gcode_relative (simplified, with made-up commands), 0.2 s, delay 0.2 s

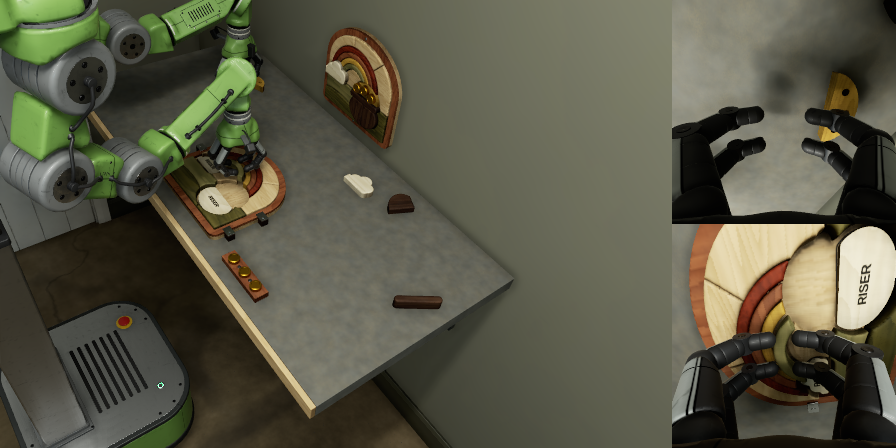R 440 -66 36, 0 0 -100, -99 14 0, 14, tips 18 -15 130, 18 15 131, -18 16 131, -18 -14 131. L 619 234 39, 0 0 -100, 93 36 0, 38, tips 18 27 131, 18 -27 131, -18 -27 131, -18 27 131. Base. Camera -87 -1004 984, 47 51 -72, 80 -59 10

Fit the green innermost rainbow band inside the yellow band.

T1 G91 G1 X0.2 Y-0.4 Z-4.2 A0.0 B0.0 C0.0 S0.0
T2 G91 G1 X0.0 Y0.0 Z0.0 A0.0 B0.0 C0.0 S38.4
